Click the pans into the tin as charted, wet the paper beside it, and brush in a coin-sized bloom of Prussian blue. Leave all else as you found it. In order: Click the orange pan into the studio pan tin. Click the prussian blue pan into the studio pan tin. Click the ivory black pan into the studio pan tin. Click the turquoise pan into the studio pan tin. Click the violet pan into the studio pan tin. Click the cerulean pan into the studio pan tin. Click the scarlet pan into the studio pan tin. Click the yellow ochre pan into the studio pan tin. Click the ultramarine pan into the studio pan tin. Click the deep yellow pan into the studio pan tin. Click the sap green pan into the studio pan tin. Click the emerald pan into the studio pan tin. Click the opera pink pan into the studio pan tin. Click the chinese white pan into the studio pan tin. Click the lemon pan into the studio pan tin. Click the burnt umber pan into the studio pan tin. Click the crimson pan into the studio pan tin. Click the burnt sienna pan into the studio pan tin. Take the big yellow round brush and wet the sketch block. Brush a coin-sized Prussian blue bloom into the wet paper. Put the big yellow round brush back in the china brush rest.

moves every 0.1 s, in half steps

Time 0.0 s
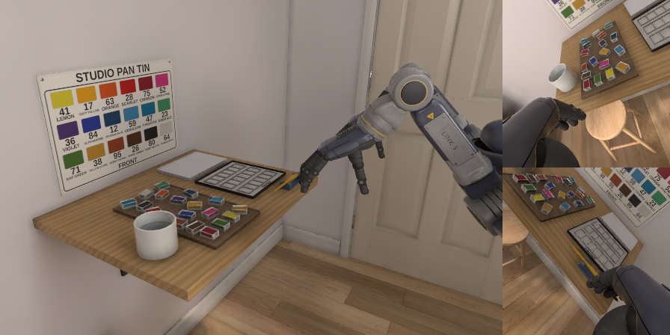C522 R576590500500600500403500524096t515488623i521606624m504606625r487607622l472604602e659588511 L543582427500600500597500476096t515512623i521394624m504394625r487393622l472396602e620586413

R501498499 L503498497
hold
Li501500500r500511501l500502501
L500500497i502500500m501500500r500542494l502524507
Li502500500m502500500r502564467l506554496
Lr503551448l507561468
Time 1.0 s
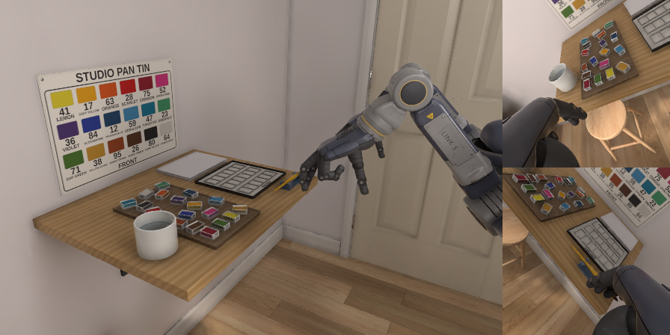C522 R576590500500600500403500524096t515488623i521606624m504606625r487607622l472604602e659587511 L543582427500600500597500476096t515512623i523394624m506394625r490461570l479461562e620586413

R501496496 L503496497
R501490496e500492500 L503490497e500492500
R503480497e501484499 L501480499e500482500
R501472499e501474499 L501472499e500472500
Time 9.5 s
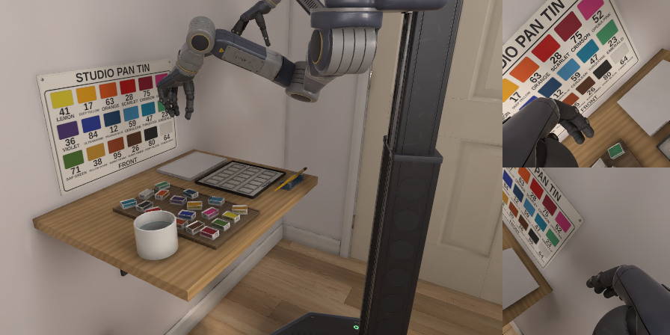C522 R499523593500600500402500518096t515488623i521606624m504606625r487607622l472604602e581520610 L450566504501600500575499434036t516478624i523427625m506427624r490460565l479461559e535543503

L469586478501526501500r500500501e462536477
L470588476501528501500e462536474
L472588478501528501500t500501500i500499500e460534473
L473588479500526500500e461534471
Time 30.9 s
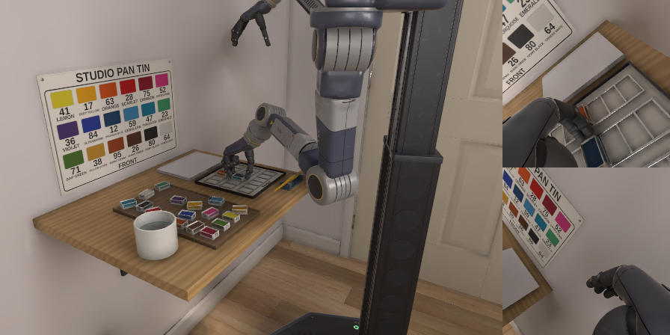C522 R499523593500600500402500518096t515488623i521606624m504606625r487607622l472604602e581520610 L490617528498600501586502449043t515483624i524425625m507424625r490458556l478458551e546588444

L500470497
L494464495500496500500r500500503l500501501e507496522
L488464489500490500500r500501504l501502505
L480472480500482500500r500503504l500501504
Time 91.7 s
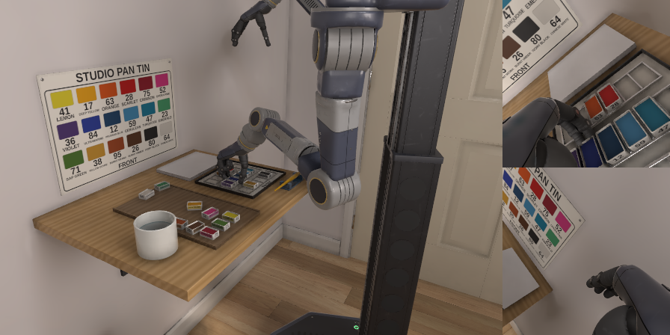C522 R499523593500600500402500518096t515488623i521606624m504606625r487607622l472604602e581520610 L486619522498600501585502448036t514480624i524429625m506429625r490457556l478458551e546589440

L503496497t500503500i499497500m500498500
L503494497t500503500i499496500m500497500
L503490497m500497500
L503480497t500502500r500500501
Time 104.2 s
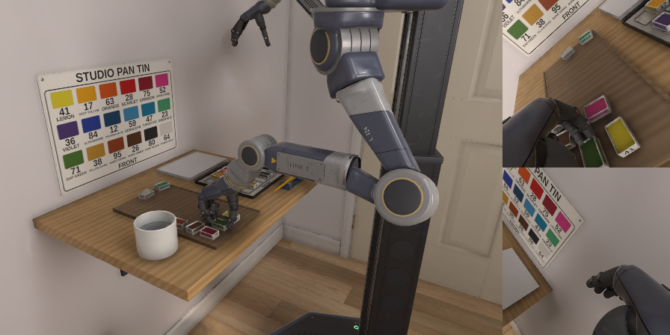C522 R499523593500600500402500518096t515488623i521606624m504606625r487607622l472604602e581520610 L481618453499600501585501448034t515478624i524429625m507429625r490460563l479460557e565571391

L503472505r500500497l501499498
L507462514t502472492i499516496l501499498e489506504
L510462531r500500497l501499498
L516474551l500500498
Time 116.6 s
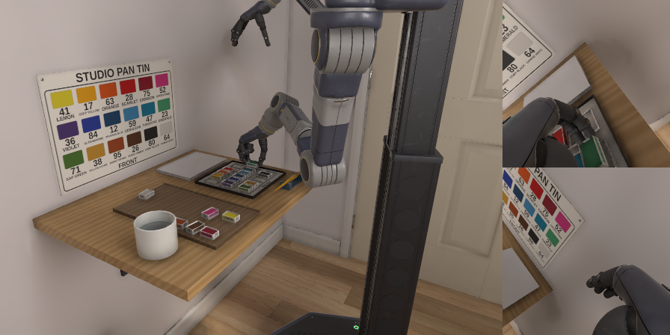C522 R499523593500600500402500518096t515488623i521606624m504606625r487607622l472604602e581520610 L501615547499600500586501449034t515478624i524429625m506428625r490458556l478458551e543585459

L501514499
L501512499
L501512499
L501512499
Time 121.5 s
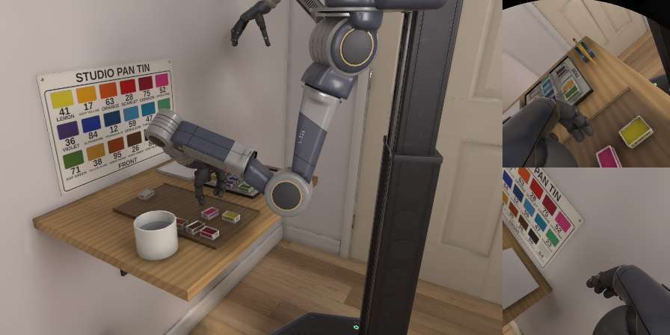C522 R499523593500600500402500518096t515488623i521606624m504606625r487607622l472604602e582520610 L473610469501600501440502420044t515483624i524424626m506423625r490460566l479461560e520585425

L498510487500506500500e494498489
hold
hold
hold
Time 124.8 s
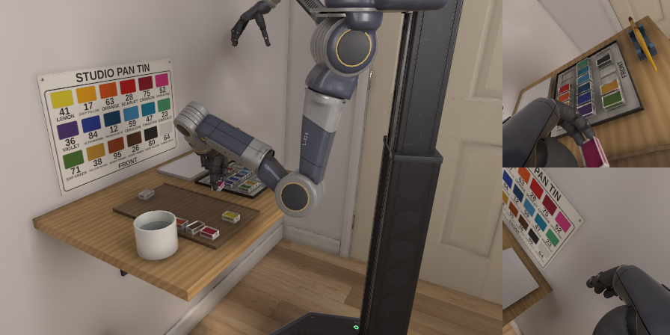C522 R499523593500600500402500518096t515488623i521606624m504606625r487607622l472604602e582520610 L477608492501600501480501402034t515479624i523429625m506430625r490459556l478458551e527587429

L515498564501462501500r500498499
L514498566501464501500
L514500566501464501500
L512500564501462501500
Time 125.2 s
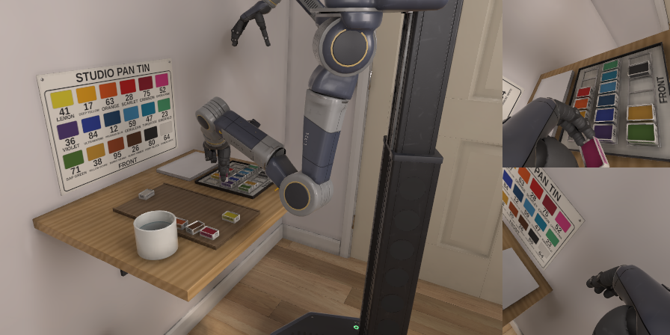C522 R499523593500600500402500518096t515488623i521606624m504606625r487607622l472604602e582520610 L480608506500600501508501400034t515479624i523429625m506430625r490457556l478458551e530588431

L512498564500462500500
L514498563500462500500
L515500564501462501500
L514500566501462501500
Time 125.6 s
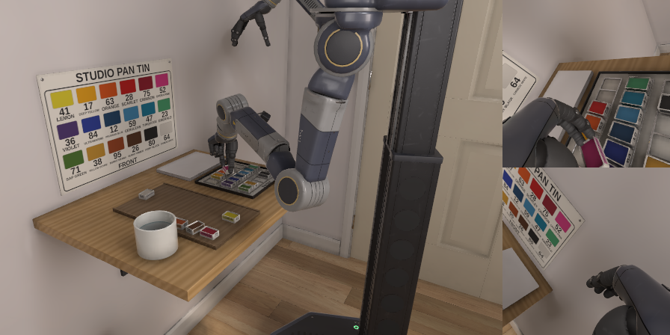C522 R499523593500600500402500518096t515488623i521606624m504606625r487607622l472604602e581520610 L482608519500600501533501405034t515479624i523429625m506430625r490457556l478458551e528587434

L512500564501462501500
L512500564501462501500
L514500566500462500500t501472491
L514500563500462500500
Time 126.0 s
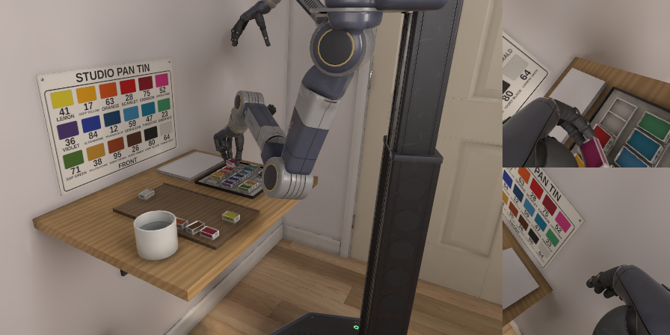C522 R499523593500600500402500518096t515488623i521606624m504606625r487607622l472604602e581520610 L485609536499600500561501421034t515479624i523429625m506429625r490457556l478458551e520585442

L514500563501462501500
L514502566503462500500
L512502562503464500500
L512506550500470500500
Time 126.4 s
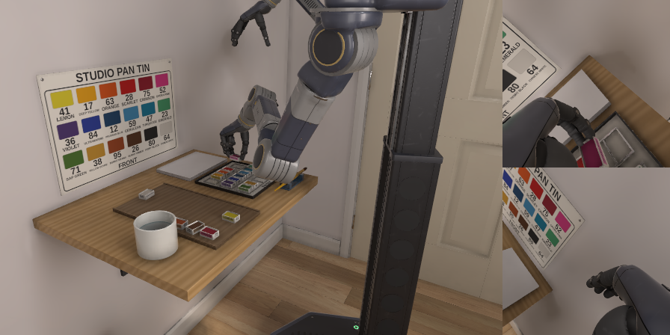C522 R499523593500600500402500518096t515488623i521606624m504606625r487607622l472604602e581520610 L487609550499600501580501440034t514479624i523429625m506429625r490457556l478458551e515580456

L509512538500476500500
L506518524501484501500
L504516511501492501500
L503508503
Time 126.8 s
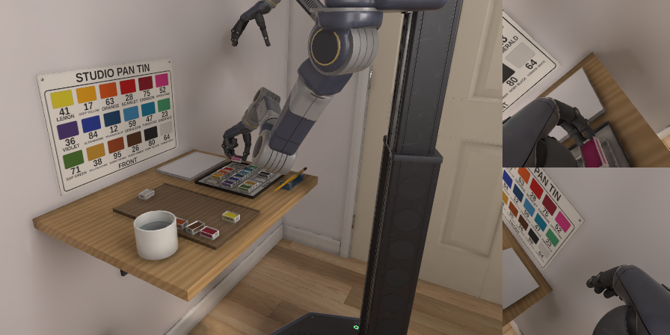C522 R499523593500600500402500518096t515488623i521606624m504606625r487607622l472604602e581520610 L488613555498600501586502449034t514479624i523429625m506429625r490457556l478458551e514577463

hold
hold
hold
L501508499
L501518499
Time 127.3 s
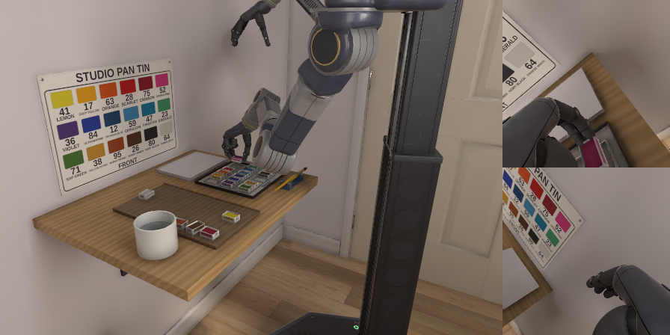C522 R499523593500600500402500518096t515488623i521606624m504606625r487607622l472604602e581520610 L488614555498600501586502449034t514479624i523429625m506429625r490457556l478458551e514577463

L501520499
L501514499
L501512499
L501512499
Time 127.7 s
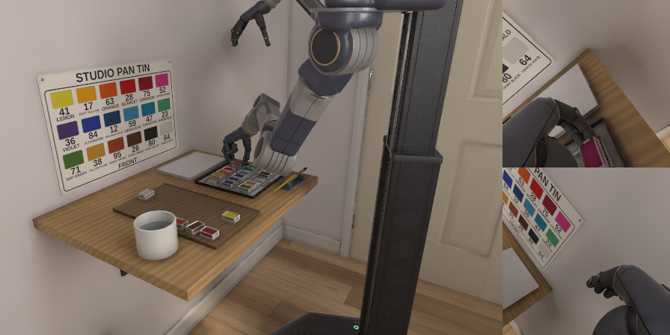C522 R499523593500600500402500518096t515488623i521606624m504606625r487607622l472604602e581520610 L488617555498600501586502449034t514479624i523429625m506429625r490457556l478458551e515578462

L501512499
L503514497
L503518497
L503522497
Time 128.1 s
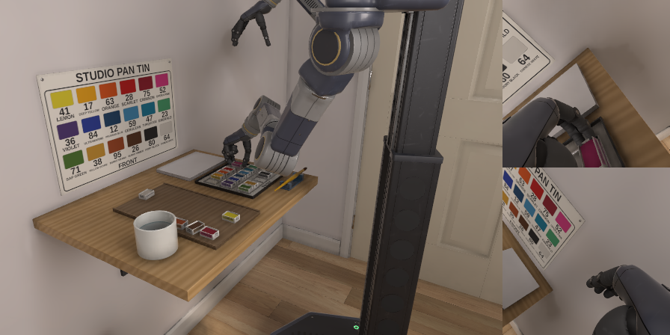C522 R500522593500600500402500518096t515488623i521606624m504606625r487607622l472604602e581520610 L488619556498600502586503448034t514479624i523430625m506430625r490457556l478458551e515578462

hold
Lt504470492i499513497
hold
hold
L504510496t502484497i499507498m500507498
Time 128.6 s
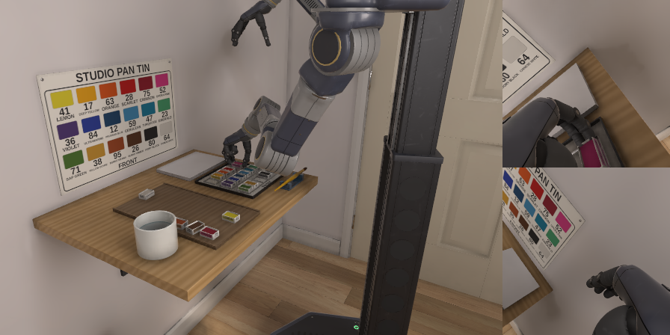C522 R500523593500600500402500518096t515488623i521606624m504606625r487607622l472604602e581520610 L488619556498600501586503449034t514480624i523431625m505430624r490457556l478458551e515578463

L504502496t500499500i499500500m500501500e494498498
L504498496t500502500i500499500m500499500
L504496496t500503500i500498500m500498500
L504494496t500503500i500497500m500497500
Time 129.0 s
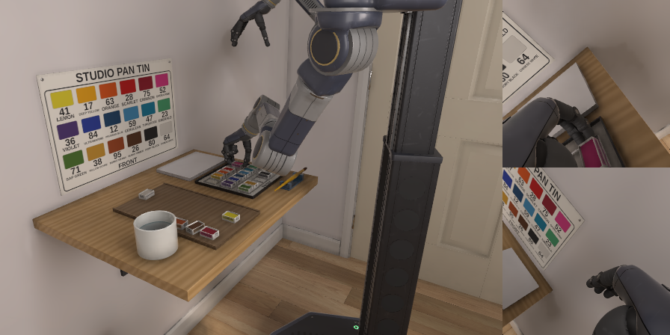C522 R499523593500600500402501518096t515488623i521606624m504606625r487607622l472604602e581520610 L488619556498600501586502448039t514482624i523428625m505428625r490457556l478458551e514577462

L503490497t500503500i500497500m500497500
L503480497
L500470497
L494464492500496500500t501500500i500499500m500499500r500501502l500500502
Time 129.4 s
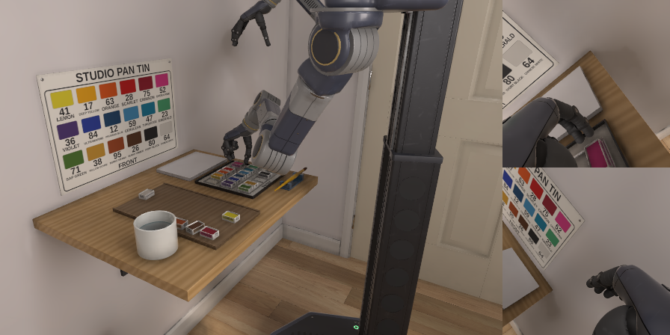C522 R499523593500600500402500518096t515488623i521606624m504606625r487607622l472604602e581520610 L488614555498600501586502449044t513485624i523425625m505425625r490457556l478458551e514577463

L488462487500490500500t501499500i501499500r500502506l500501503
L479470479500484500500i501499500m501499500r500501505l501503504
L471482469500478500500t501499500r500501503l501502505
L462490461500470500500t501499500i500499500r500502504l500500503
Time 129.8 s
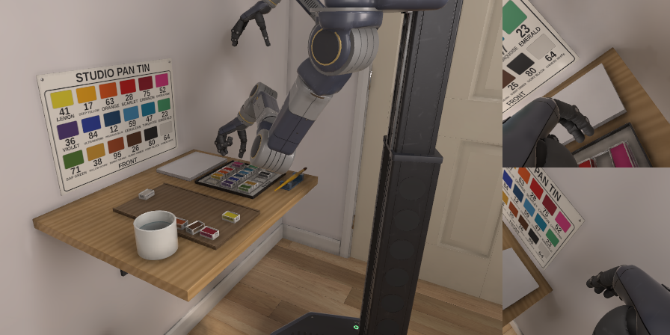C522 R499523593500600500402500518096t515488623i521606624m504606625r487607622l472604602e581520610 L483609550498600501592502461044t515484624i524424625m506424625r490459561l479461556e513577462

L456494456500466500500m500499500l500500503
L452496452500464500500r500501503
L452498452500464500500
L452498452500462500500r500499501l501500501
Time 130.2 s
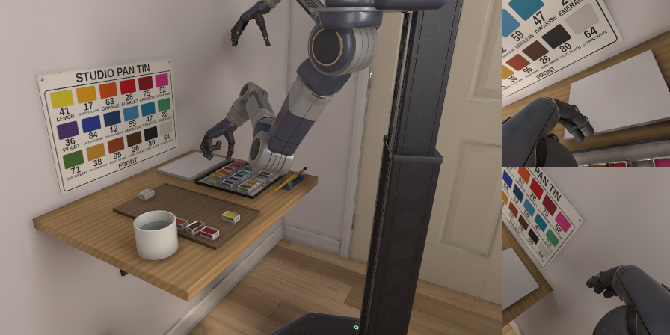C522 R499523593500600500402500518096t515488623i521606624m504606625r487607622l472604602e581520610 L472608540499600501599501488045t515483624i524424625m506423625r490461565l478461558e513577461

L452498452499462501500r500499501
L453498453499464501500l500500501
L453498453500464500500r500500501
L452498452500464500500
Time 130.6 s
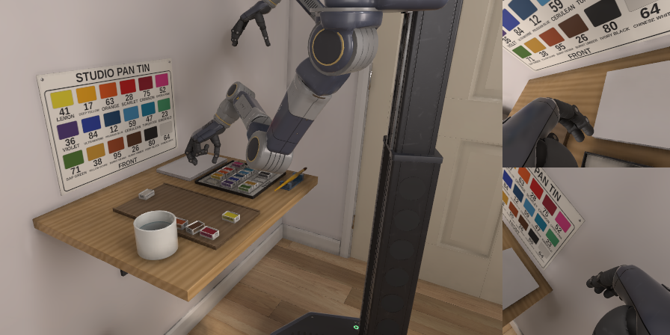C522 R499523593500600500402500518096t515488623i521606624m504606625r487607622l472604602e582520610 L461608530499600500599501516045t515483624i524424625m506423625r490460566l478461559e511576461

L452498452499464501500
L453500453500464500500
L453500453500464500500
L452498452499462501500
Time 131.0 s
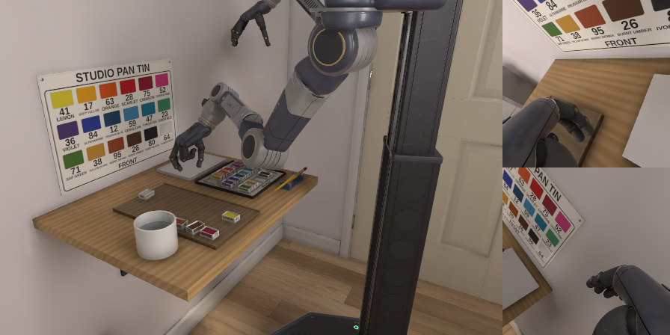C522 R499523593500600500402500518096t515488623i521606624m504606625r487607622l472604602e582520610 L450608520498600499590502543045t515483624i524424625m506423625r490460566l478461560e508575461

L452498452500462500500
L453500453500464500500
L452498452500464500500
L453498450500464500500
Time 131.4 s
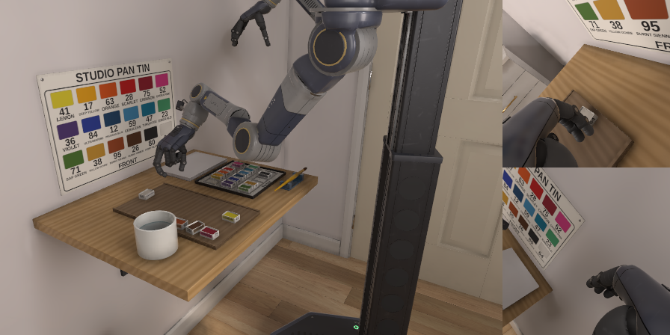C522 R499523593500600500402500518096t515488623i521606624m504606625r487607622l472604602e582520610 L439608510499600499575501567045t515483624i524424625m506423625r490460566l478461560e504571463

L455500452499464501500
L453500453499464501500
L453500453500464500500
L459504459500468500500
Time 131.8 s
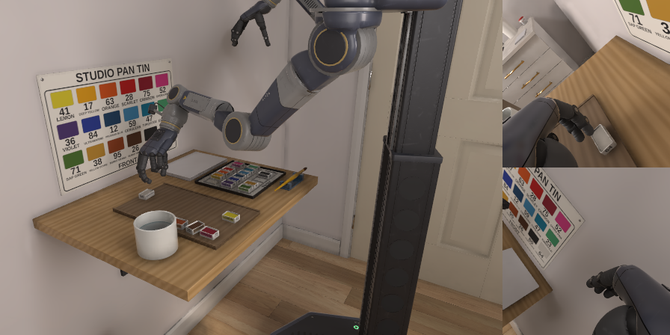C522 R499523593500600500402500518096t515488623i521606624m504606625r487607622l472604602e582520610 L429609500500600498554502584045t515483624i524424625m506423625r490460566l478461560e498565465

L467506465501474501500
L477510474501482501500
L488512484500490500500
L495508493499496501500
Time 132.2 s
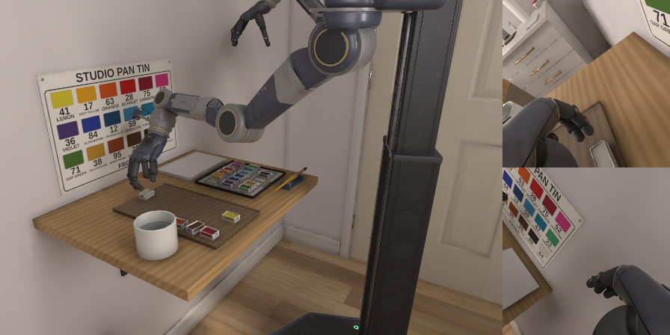C522 R499523593500600500402500518096t515488623i521606624m504606625r487607622l472604602e582520610 L424611495500600499543501590045t515483624i524424625m506423625r490460566l478461560e494560467

L500500497
L503498497500500500500
hold
hold
hold
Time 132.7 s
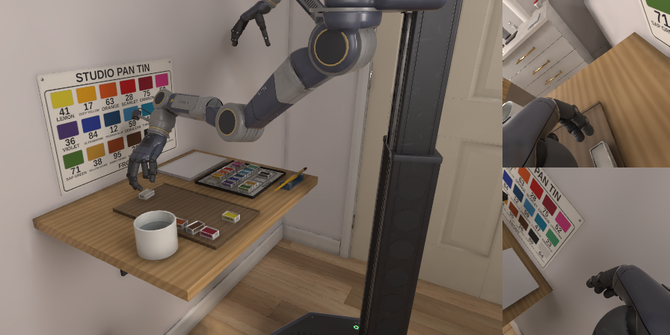C522 R499523593500600500402500518096t515488623i521606624m504606625r487607622l472604602e582520610 L424611495499600498543502590045t515483624i524424625m506423625r490460566l478461560e494560467

hold
L503500497
hold
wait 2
L503512497
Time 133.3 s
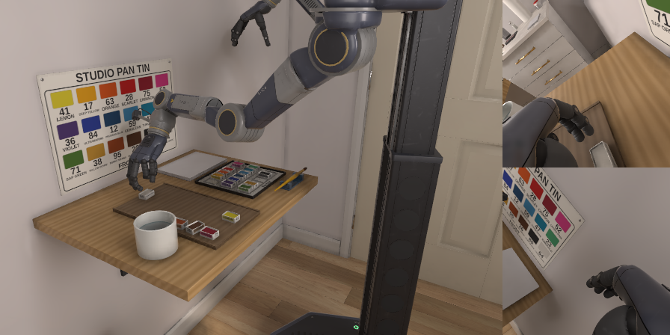C522 R499523593500600500402500518096t515488623i521606624m504606625r487607622l472604602e582520610 L424611495499600498543502590045t515483624i524424625m506423625r490460566l478461560e494560467

L503526497
L503528497
L501522499
L501514499
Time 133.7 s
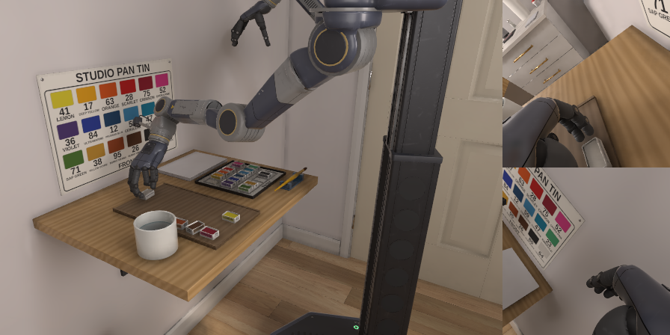C522 R499523593500600500402500518096t515488623i521606624m504606625r487607622l472604602e582520610 L424617495499600498543502590045t515483624i524424625m506423625r490460566l478461560e494560468

L503506497
L503502497
hold
hold
Lt500496500i500504500m500504500
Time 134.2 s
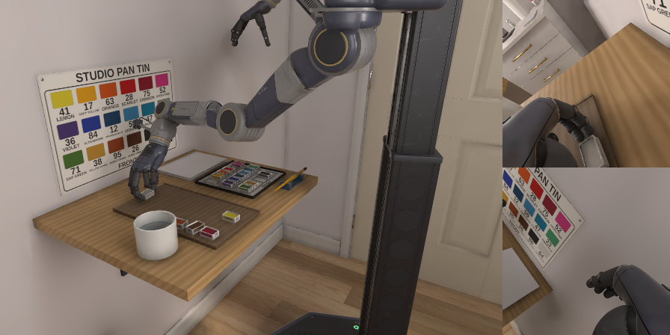C522 R499523593500600500402500518096t515488623i521606624m504606625r487607622l472604602e582520610 L424618495499600498543502590045t515483624i524424625m506423625r490460566l478461560e494560468

Lt500495500i500505500
Lm500505500
Lt500496500i500505500m500504500
Lt500501500i500501500m500499500
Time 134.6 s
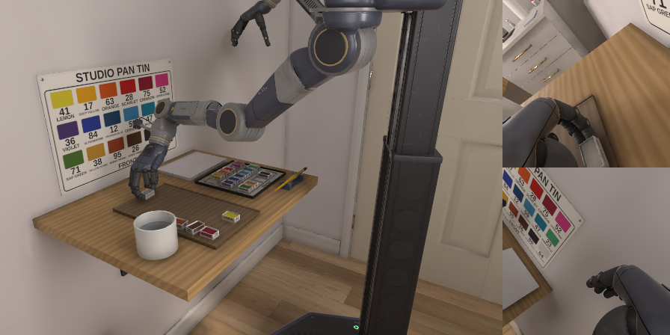C522 R499523593500600500402500518096t515488623i521606624m504606625r487607622l472604602e582520610 L424618495499600498543502590037t515480624i524428626m506428625r490460566l478461560e494560468

Lt501489498i499505499m500504499r500500499l501500499
Lt502478495i499509498m500509497r500500497l501500497
Lt503471492i498513497m500513496
Lt502473492r500500497
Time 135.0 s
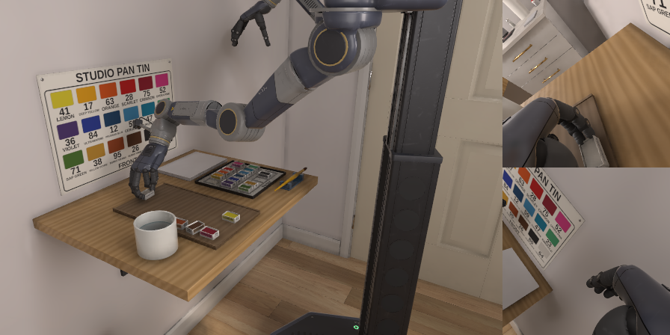C522 R499523593500600500402500518096t515488623i521606624m504606625r487607622l472604602e582520610 L424618495499600498543502590034t515478624i523428625m507428625r490460563l479461557e494560468

L503488497t502472492i498516496m499514495r500500497l501500498
L504476498r500500497l501500498
L510466501500504500500r500500497l500500498
L517460505500508500500i499515496r500500497l500500498
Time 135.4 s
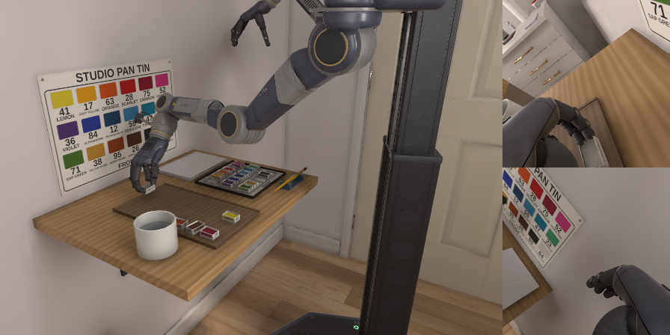C522 R499523593500600500402500518096t515488623i521606624m504606625r487607622l472604602e582520610 L425613496499600498545502589034t515478624i523429625m506429625r491460560l479461555e495561467

L530468511500516500500e510522482
L545480518500522500500r500499498l500499498
L560488523500530500500
L568492528500534500500
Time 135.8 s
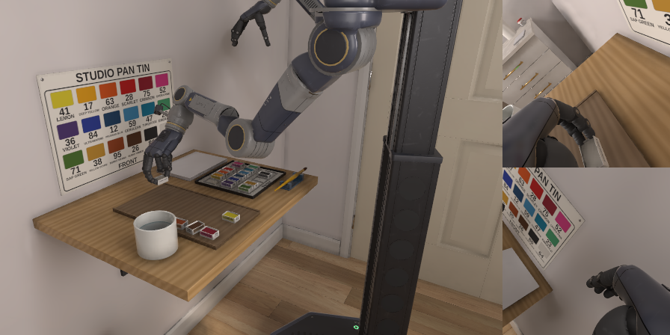C522 R499523593500600500402500518096t515488623i521606624m504606625r487607622l472604602e582520610 L436609501499600499561502579034t515478624i524429625m506429625r491460558l479460552e500568462

L571496531500536500500m500513496r499499499l500499499
L573498532500536500500
L571498531500536500500
L570498530500536500500r500499499l500499499
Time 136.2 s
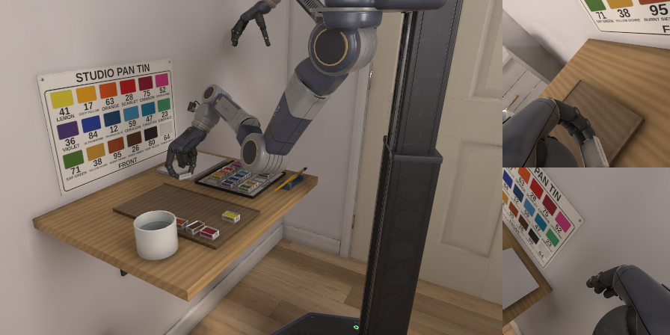C522 R499523593500600500402500518096t515488623i521606624m504606625r487607622l472604602e582520610 L451608508498600499580502559034t515478624i524429625m507429625r490459557l478459552e508576458

L571500531501536499500
L570500533501538499500
L570498533500538500500r500498499
L571498531500536500500
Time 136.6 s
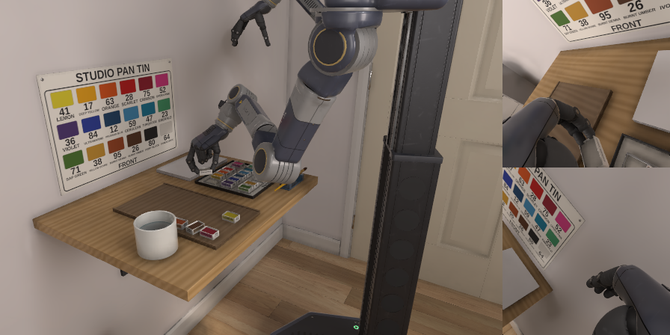C522 R499523593500600500402500518096t515488623i521606624m504606625r487607622l472604602e582520610 L466608516498600499594502534034t515478624i524429625m507429625r490457556l478458551e515581454

L571500531500536500500
L570500530500536500500
L570500530501536499500
L570500530501536499500
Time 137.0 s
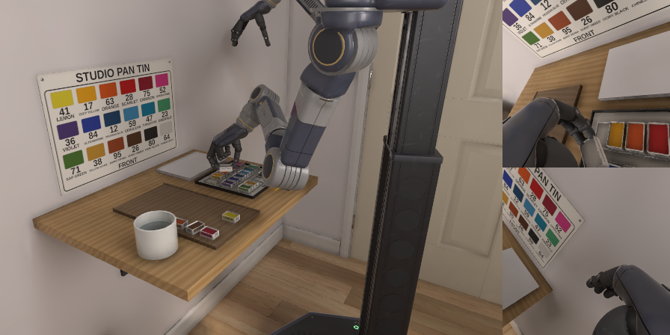C522 R499523593500600500402500518096t515488623i521606624m504606625r487607622l472604602e582520610 L482608523498600500600502507034t515478624i524429625m507429625r490457556l478458551e520583451

L571500531500536500500
L571500531500536500500
L571500531500538500500
L571500531500538500500
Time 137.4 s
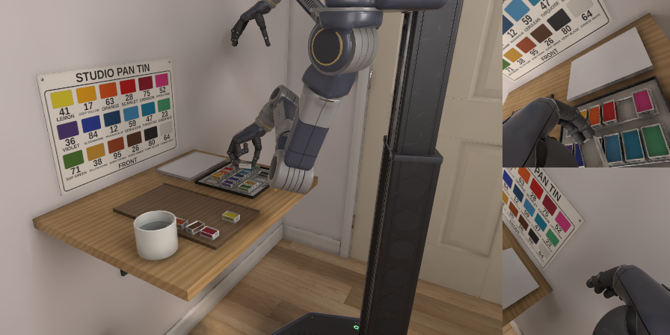C522 R499523593500600500402500518096t515488623i521606624m504606625r487607622l472604602e581520610 L497608530498600500598502479034t515478624i524429625m507429625r490457556l478458551e523584450

L570500530501536499500
L568504528501534499500e497498503
L561508527500532500500e496498504
L550510522500526500500t504472491
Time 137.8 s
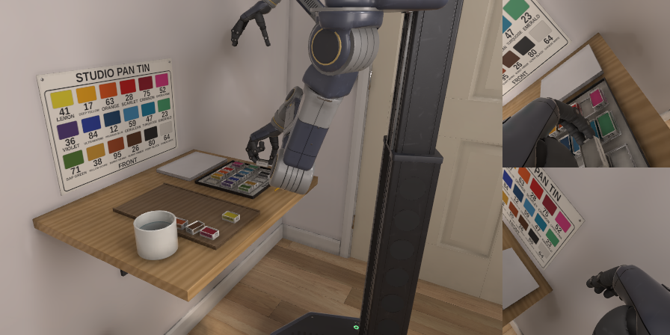C522 R499523593500600500402500518096t515488623i521606624m504606625r487607622l472604602e581520610 L511610537498600501589502455034t515478624i524429625m507429625r490457556l478458551e524584451

L538516515501518499500
L523520507501512499500
L510514501500506500500
hold
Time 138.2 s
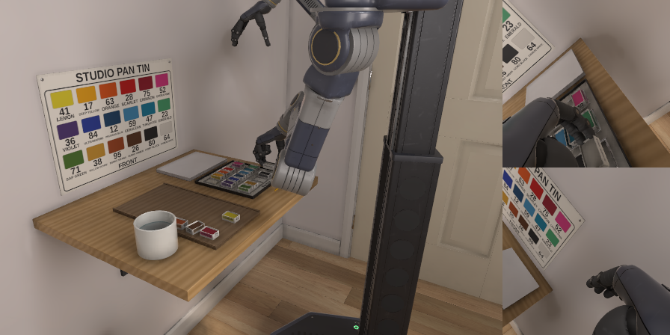C522 R499523593500600500402500518096t515488623i521606624m504606625r487607622l472604602e581520610 L515613539499600501586502448034t516478624i524429625m507429625r490457556l478458551e525585450

hold
L501498499
hold
hold
L501498499
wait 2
L499510499
